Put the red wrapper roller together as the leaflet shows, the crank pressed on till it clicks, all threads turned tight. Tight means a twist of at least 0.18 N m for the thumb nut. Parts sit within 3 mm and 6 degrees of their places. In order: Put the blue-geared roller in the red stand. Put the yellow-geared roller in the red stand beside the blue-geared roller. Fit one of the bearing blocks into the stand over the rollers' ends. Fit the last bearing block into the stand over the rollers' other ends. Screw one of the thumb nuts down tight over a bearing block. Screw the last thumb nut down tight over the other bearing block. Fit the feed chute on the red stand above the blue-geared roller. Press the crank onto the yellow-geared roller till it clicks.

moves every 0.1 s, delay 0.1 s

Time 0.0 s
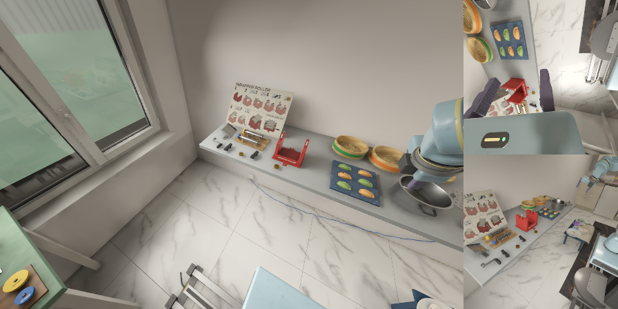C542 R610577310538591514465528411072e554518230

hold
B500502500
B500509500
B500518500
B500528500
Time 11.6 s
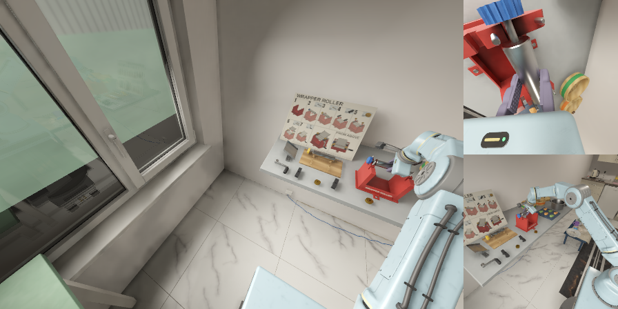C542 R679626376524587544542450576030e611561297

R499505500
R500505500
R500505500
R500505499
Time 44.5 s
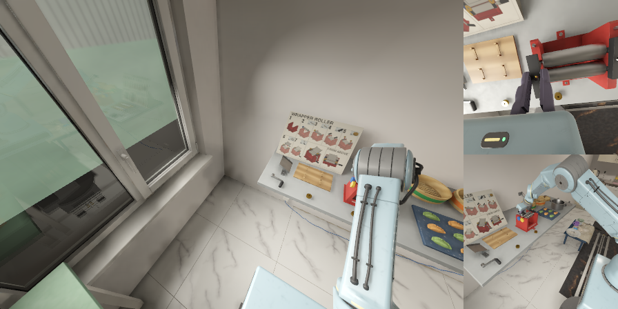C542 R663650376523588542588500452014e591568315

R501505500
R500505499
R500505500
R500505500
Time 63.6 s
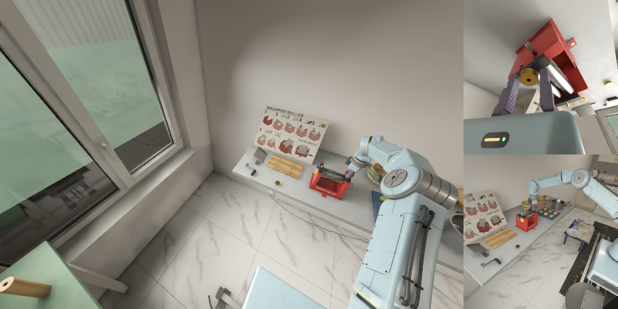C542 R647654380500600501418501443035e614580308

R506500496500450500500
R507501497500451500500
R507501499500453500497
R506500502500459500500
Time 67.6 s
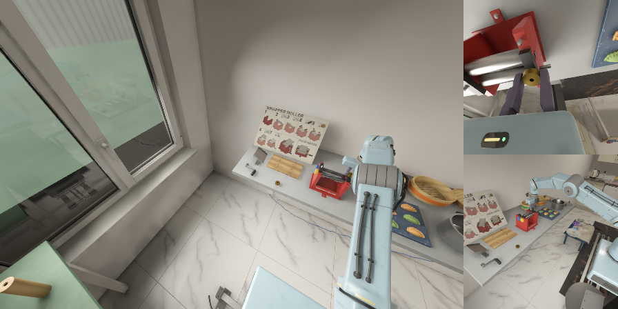C542 R654654380500600500583500444027e602587319

hold
hold
R501500500500487500510
R503499501500472500508
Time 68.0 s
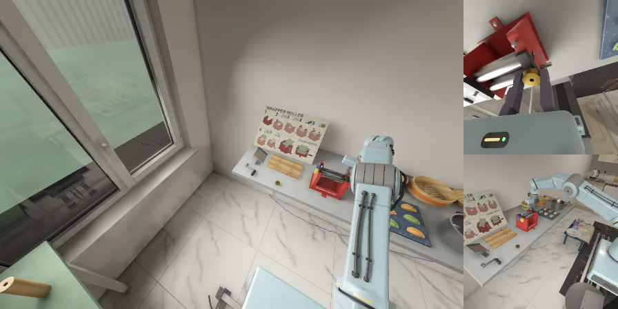C542 R654654380500600500578500437027e600586320

R504499503500460500500
R504500506500452500500
R502501507500449500500
R500500507499448500500
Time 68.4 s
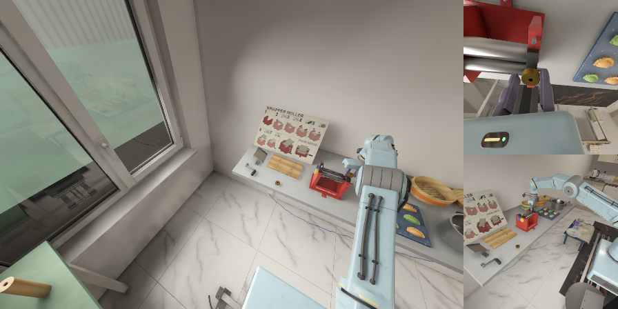C542 R655654381500600501600500496035e604588318

R498500507499448500500
R497501507500449500500
R495500506500448500500
R494500505500448500500
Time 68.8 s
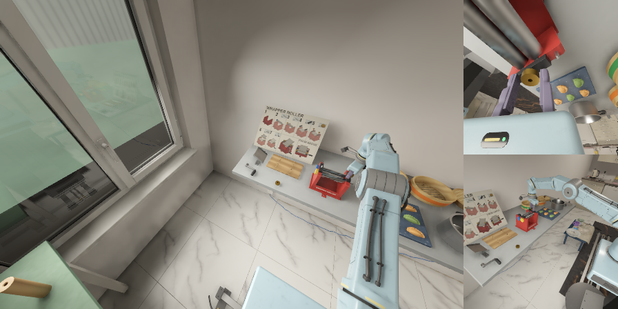C542 R654654385500600501573500568035e607592318

R494500504500449500500
R493500502500447500500
R492500501499446500500
R492499499499446499500
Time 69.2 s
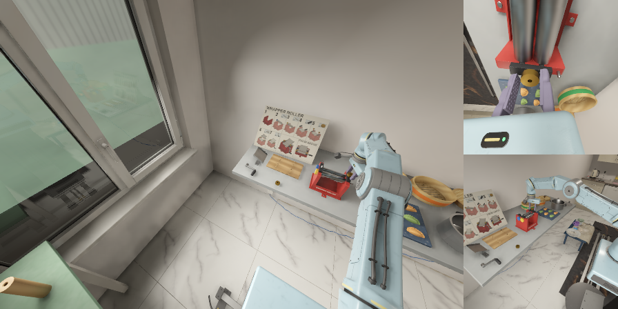C542 R651654386500600501502499600035e607592318

R493500498500446500500
R493500496500446500500
R495500495500447500500
R495499494500445500500
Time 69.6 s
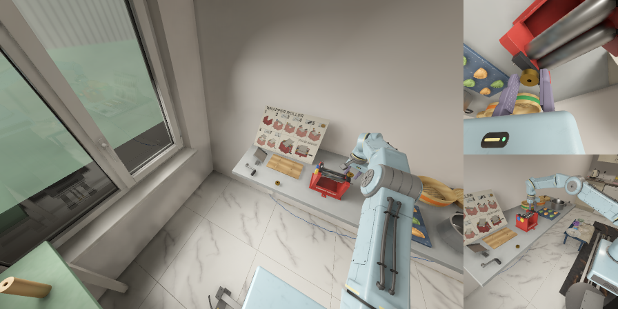C542 R648654385500600500428500569035e608587316

R497500493500445500500
R498501492500446499500
R500500492500446499500
R501499493499447500500
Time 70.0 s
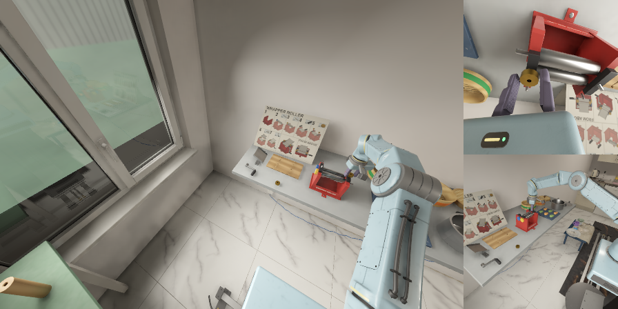C542 R647654382500600501400500494035e610581312

R503501493499447500500e513499490
R504501494500449500500
R505500495500450500500
R506500496500451500500
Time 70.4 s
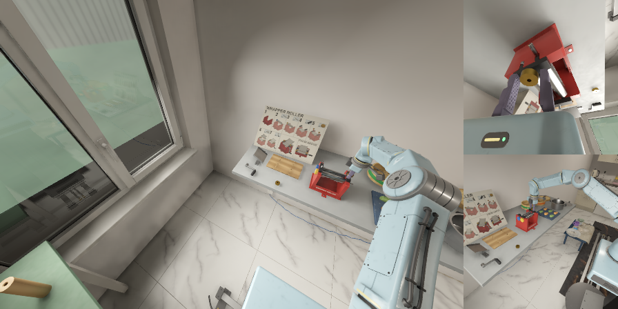C542 R648654379500600500435500424035e615580308

R507500497500451500500
R507500498500452500497
R506500501500457500497
R504500503500466500489
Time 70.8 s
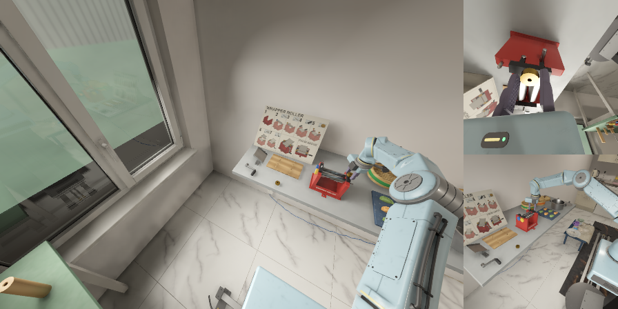C542 R651654378500600501503501400032e619582305

R502500503500481500500
R500500501499493500500
hold
R500500501500502500495
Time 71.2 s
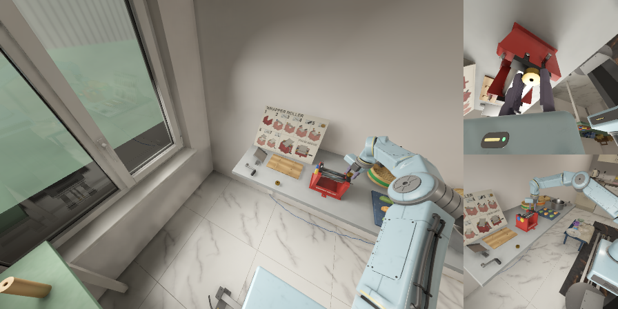C542 R652654378500600500527500404027e619584306

R498500500500513500500
R497500500500525500500
R495500501501537500500
R494500501501545500500
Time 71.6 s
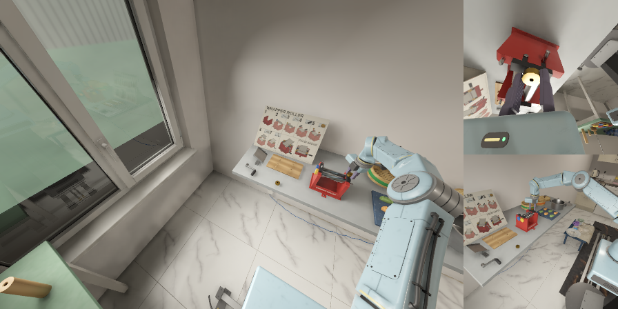C542 R651654378500600500501500400027e619583306

R494500502501548500500
R495500503500550500500
R495500504500551501500
R496500505501551500500
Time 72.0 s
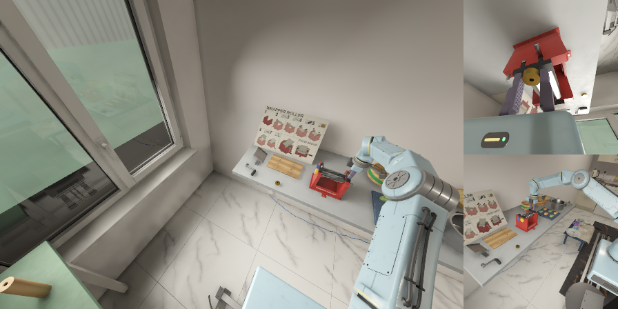C542 R649654379500600500433500426027e615581308

R497500505501551500500
R498500506500553500500e494505507
R499500506500554500500
R500500506500554500500
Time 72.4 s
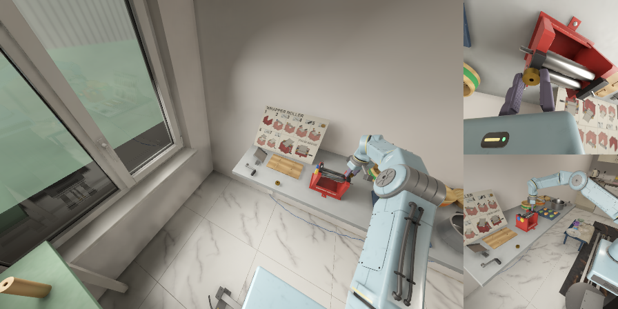C542 R648654381500600500401500485027e612582311

R501500506500554500500
R502500505500555500500
R503500505500555500500
R504500503500554500500
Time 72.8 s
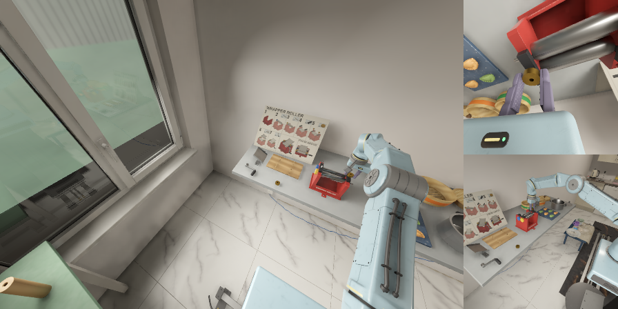C542 R649654384500600500429500570027e609585314

R505500502501554500500
R505500501501554500500
R505500500500554500500
R505500499500554501500
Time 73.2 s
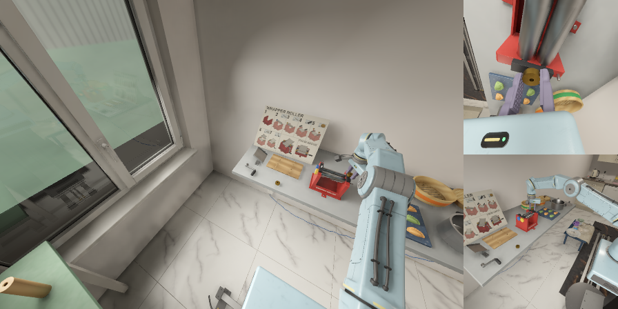C542 R651654385501600500503500600027e607589317

R504500498501553501500
R504500497501552500500
R503499496500552500500
R502499495500552500500
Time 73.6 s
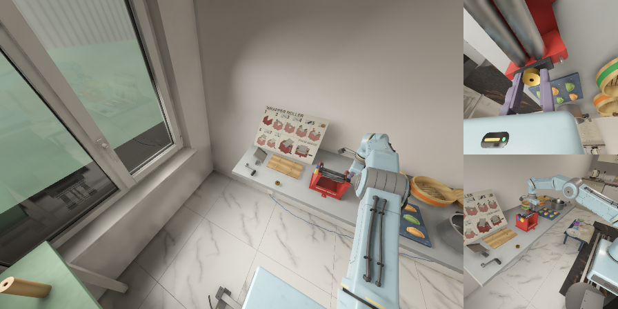C542 R654654384500600500575500567027e606591318

R501499494501551500500
R500500494501551500500
R499500494500552500500
R498500494500551500500
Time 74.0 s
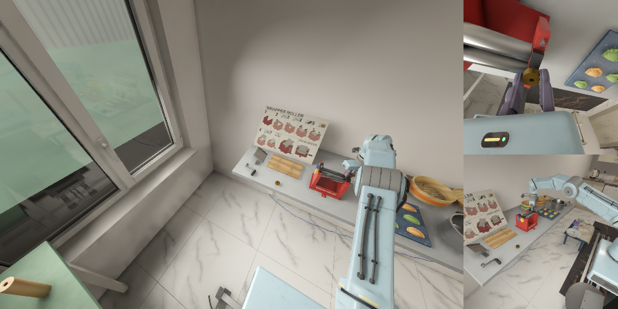C542 R654654382500600500600500494027e604589319

R497499495501545500500
R497499496501536500500
R498499498500521501500
hold
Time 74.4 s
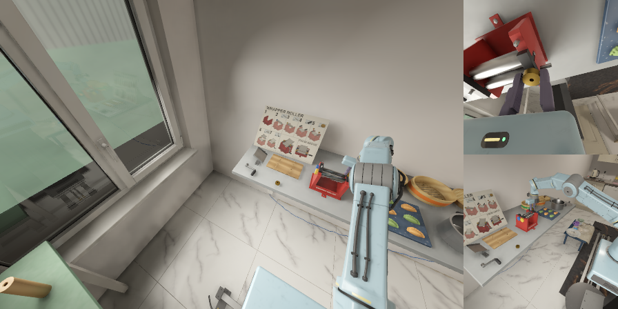C542 R654654380500600501578500437027e600587320

R499499500500501500500
hold
hold
R501499500500487500510
R504499501500472500508
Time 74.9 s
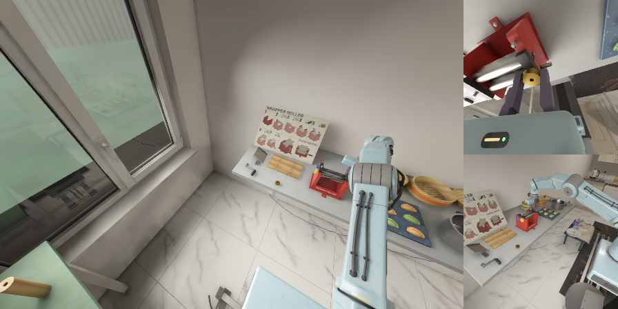C542 R654654379500600500576500435027e600587320

R504499504500460500500
R503500506500452500500
R501500507500448500500
R500500507499448500500
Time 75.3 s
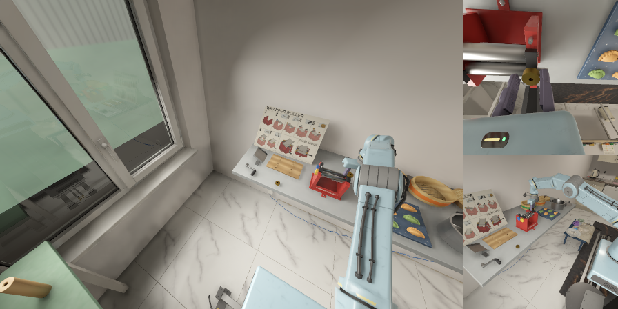C542 R655654381500600501599500486035e603589319

R499501507499449500500
R497501507500449500500
R496500505500448500500
R494500505500449500500
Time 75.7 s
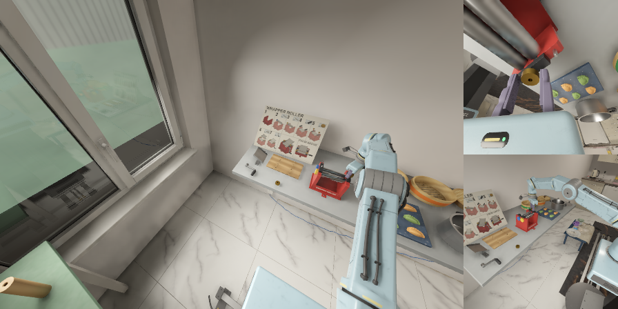C542 R654654384500600500585500553035e607593318

R493500504500449500500
R493500502500448499500
R493500501500447499500
R492500499499446500500
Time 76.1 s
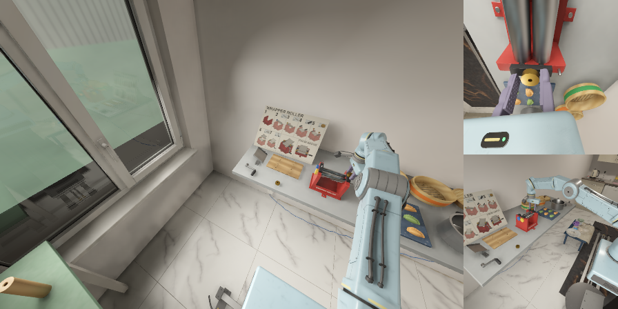C542 R651654386500600501513499599035e607591318

R493500497499446500500e503489493
R493500496500445500500e505487492
R494499495500446500500e505487492
R495500494499446500500
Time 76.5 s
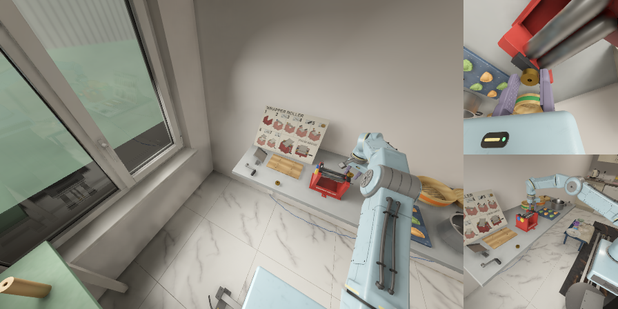C542 R648654385500600501435499576035e608586316

R497500494500447500500
R499500493500447500500
R500500492500446500500
R501500492500446500500
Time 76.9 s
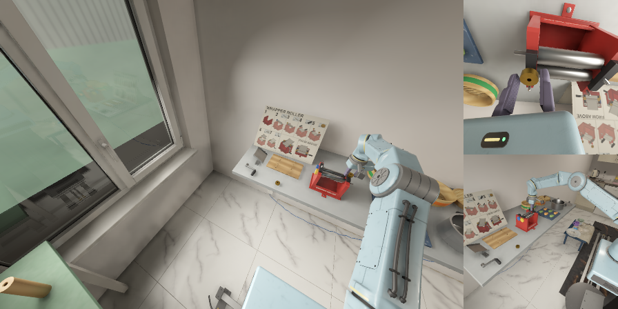C542 R647654382500600500400500504035e611582312

R502500493500447500500
R504500494500449500500
R506500495500450500500
R507500496500451500500
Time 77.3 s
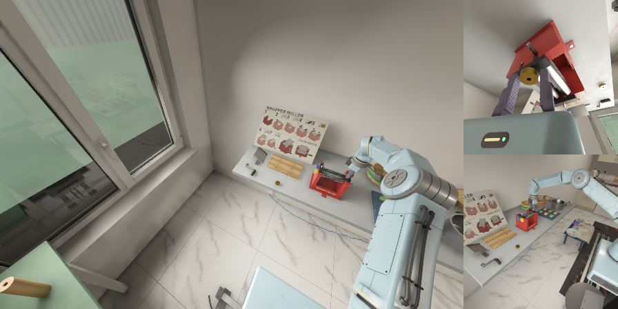C542 R648654379500600500428500430035e615580308

R506501497500451500500
R506501498500452500497
R506500501500457500500
R505499503500466500490
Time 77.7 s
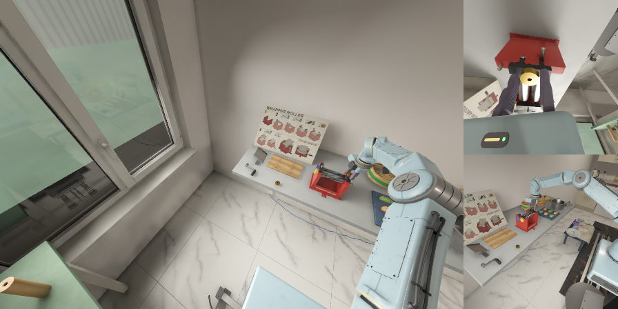C542 R651654378500600500495500400034e618582306

R502500503500481500500
R501500501500493500500
hold
R500501500500502500496
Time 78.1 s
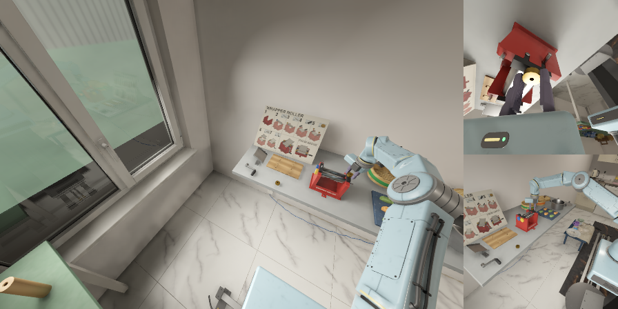C542 R652654379500600500527500404027e619584306

R498501500500513500500
R497500500500525500500
R495501501500537500500
R494501501500546500500e496496501
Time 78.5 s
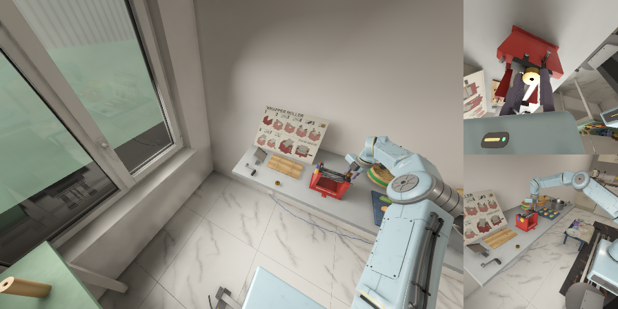C542 R651654379500600500509500400026e618583306

R494500502500549500500
R495500503500549500500
R495500504500550500500
R496500505500551500500
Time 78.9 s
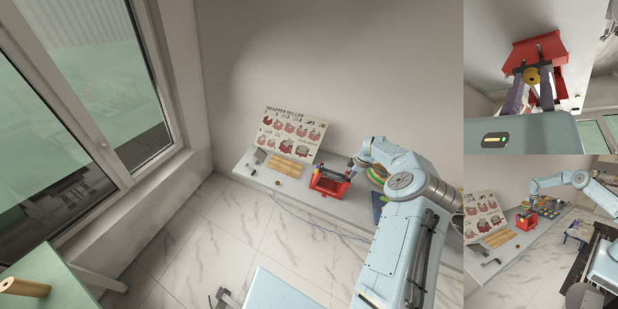C542 R649654379500600500441500420026e616581308

R497500505500552500500
R498500506500552500500
R499500506500553500500
R500500506500554500500
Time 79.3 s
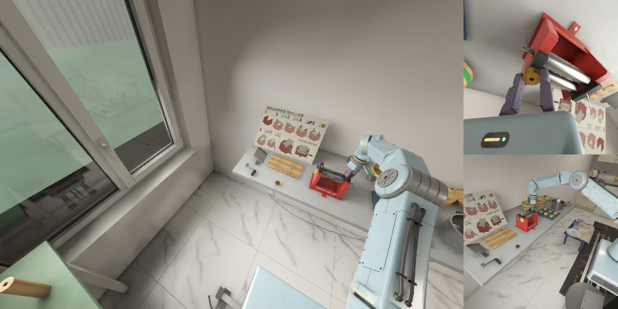C542 R648654381500600500403500475026e612582311

R501500506500554500500
R502500505500554500500
R503500505500555500500
R504500504500554500500
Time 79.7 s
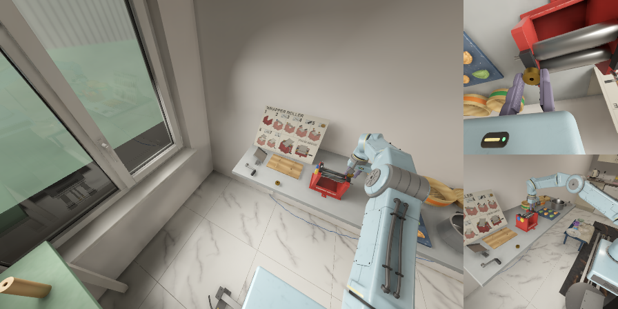C542 R648654384500600500422500563027e609585315

R505500503500553500500
R505500501500555500500
R505500500501554500500
R505500499501554500500
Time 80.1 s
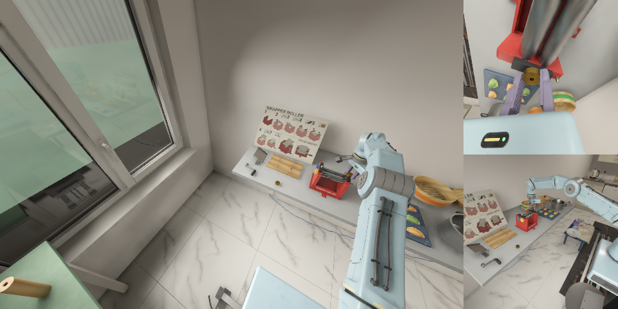C542 R651654385500600500494500600026e607590317

R504500498500552500500
R504500497500551500500
R503500496501552500500
R502500495501552500500
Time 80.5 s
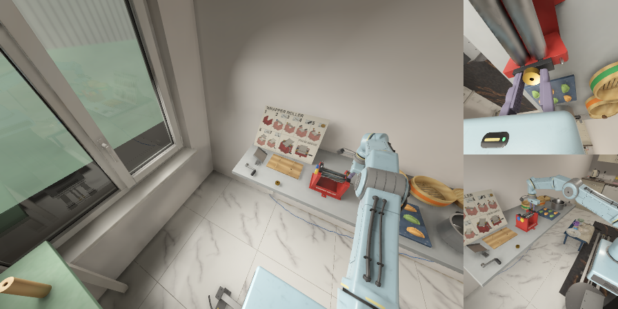C542 R653654384500600500568500574026e606592318

R501500495501551500500
R500500494500551500500
R499500494500552500500e494492500
R498500494501551500500
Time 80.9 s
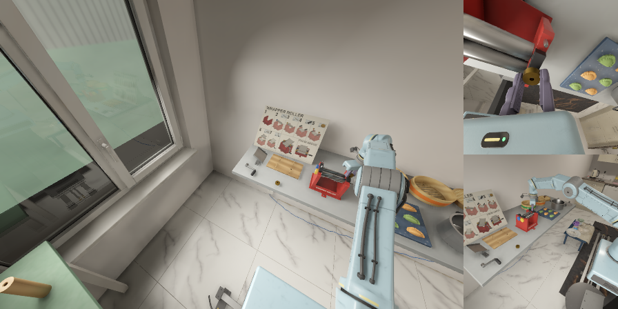C542 R654654382500600500600500504026e604589319

R497500495501545500500
R497500496500536500500
R498500498500521501500
hold
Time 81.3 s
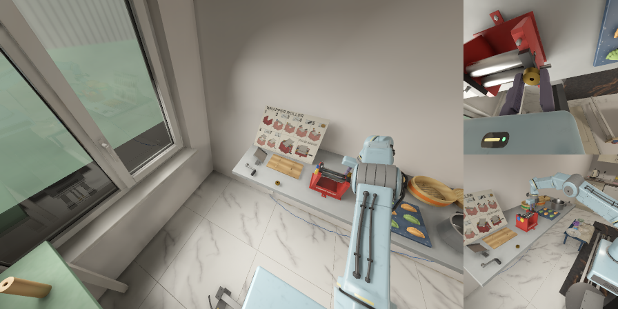C542 R654654380501600500584500446026e601586320

R499500500500501500500
hold
hold
R502499500500487500510
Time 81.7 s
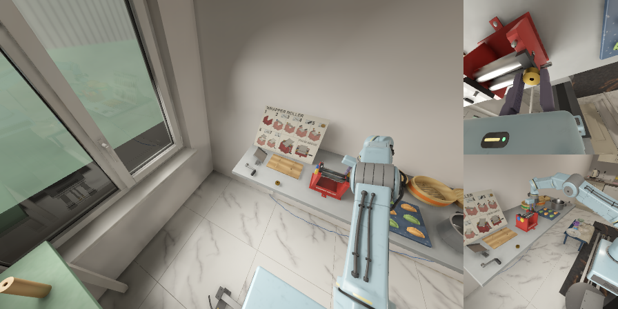C542 R654654379500600500576500435026e600586320

R504499501500473500508
R504499503500461500500
R503501506499452500500
R501501508500448500500
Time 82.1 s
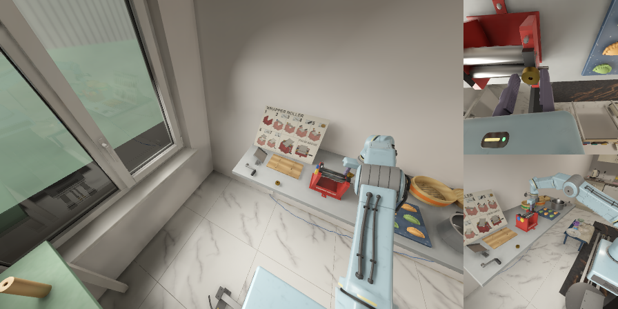C542 R655654381500600500597500476035e603587319

R500500507500447500500
R498500507499449500500
R497500507499449500500
R496500506500449500500
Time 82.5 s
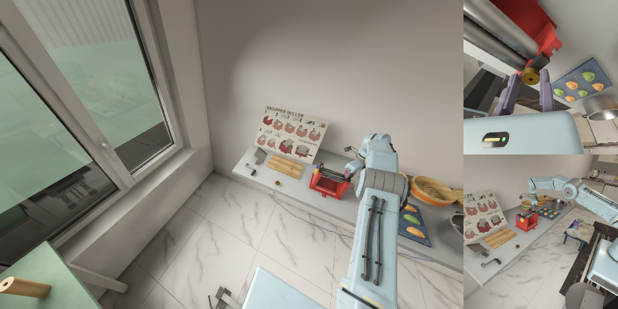C542 R654654384500600500585500552035e607592318

R494500505500447500500
R493500504500447500500
R493501502500447500500
R493500500500448500500
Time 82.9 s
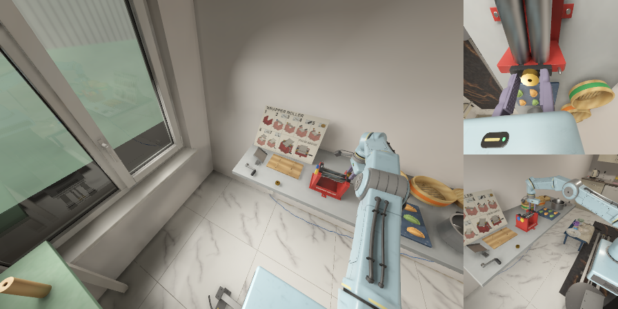C542 R652654386500600501522499598035e607592318

R493500499499447500500
R493499498500447499500
R493500497500447500500
R494499495500447500500
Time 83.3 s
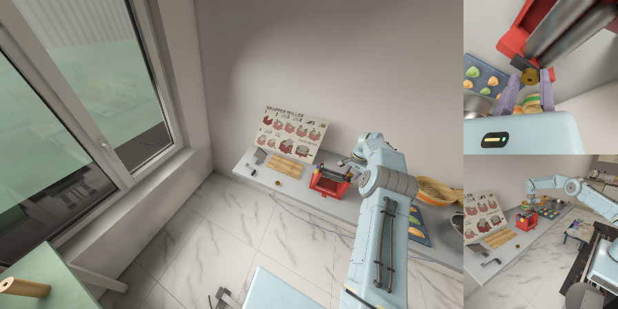C542 R649654385500600501445499583035e607588317

R495501494499447500500
R496500493500446499500
R498500493500447500500
R500500492500447500500
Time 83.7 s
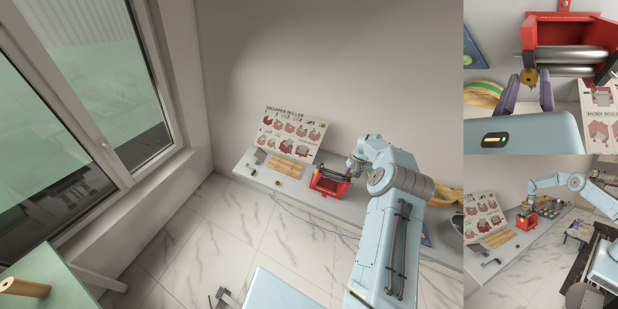C542 R647654383500600500404500527035e609583313

R501500493500448500500
R503499495500457500500
R504500497500467500489e509501494
R503501498500481500500e507502496
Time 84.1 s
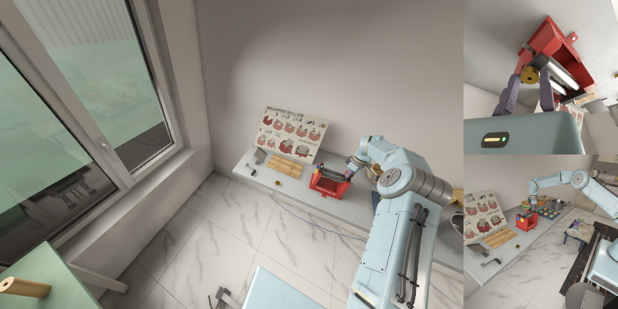C542 R648654380500600500414500449034e612580309

hold
R500500500
hold
R500500500500501500495
